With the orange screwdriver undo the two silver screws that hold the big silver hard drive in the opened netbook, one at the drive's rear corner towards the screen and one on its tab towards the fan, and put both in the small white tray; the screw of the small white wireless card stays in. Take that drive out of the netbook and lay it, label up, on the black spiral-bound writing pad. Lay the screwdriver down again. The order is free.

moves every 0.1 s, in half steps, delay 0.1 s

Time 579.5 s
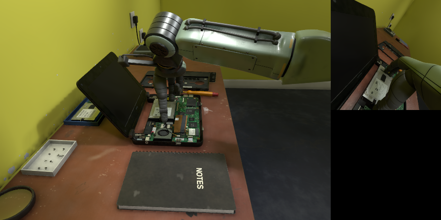C529 R497583402500600501509499600097t519497649i531613650m508613650r487549575e579527340

R500498500
R500498500
R500498500t500504500
hold
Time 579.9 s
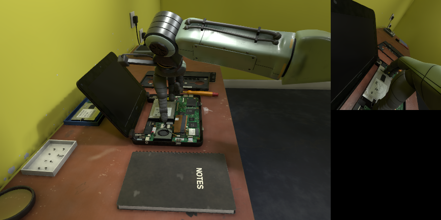C529 R497582402500600502509498600093t520499650i531611650m508611650r487549574e579527340

Ri500498500
Rt500503500i500498500m500498500
Rt500504500i500497500
Rm500498500
R500502500t500504500i500497500m500498500
R499502498t500505500i500497500m500497500
R501502496t500507500i500497500r500500499
R500502494t500507501i500497500m500496500r500501498
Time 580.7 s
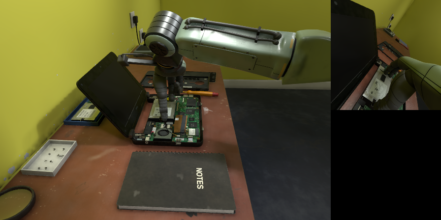C529 R497582402500600502509498600087t519502649i531607650m508609650r487549574e579527340

R500502494t500507501i500497500m500494500
R500502494t500507501r500501498
R500504492t500508500i500495500m500492499r500500498
R500504492t500509500r500500498
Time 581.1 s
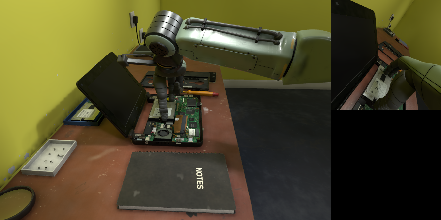C529 R497582401500600502509498600085t520505650i531607650m508611650r487550572e579527339

Rt500510500i499494500m500491499r500501498
Rt500510500r500501498
Rr500501498
Rt501506500
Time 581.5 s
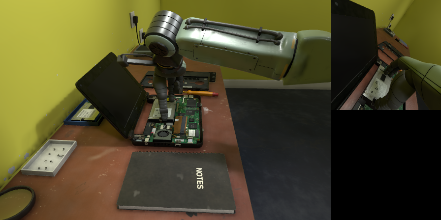C529 R497582400500600501509499600081t519509649i531607650m508610650r487551569e579527339

R501504496502500499500t501502501i500497501m500494500
R501500496t500497501i500500501m500497500r500499502
R499498498t500490500i500507500m500504500r500497507
R500500500t500484499i500511500m500509500r500498508
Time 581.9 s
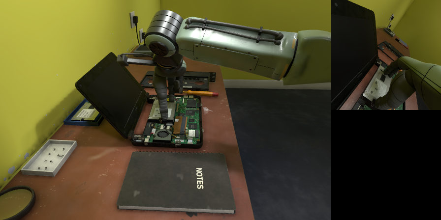C529 R497581400500600501509499600079t519509650i530606651m508609650r487551569e580527339

R502500501500498500500t500484498i500511499r500499507
R503500503m500506500r500499506
R502500506498498501500t500497500
Rr500500502
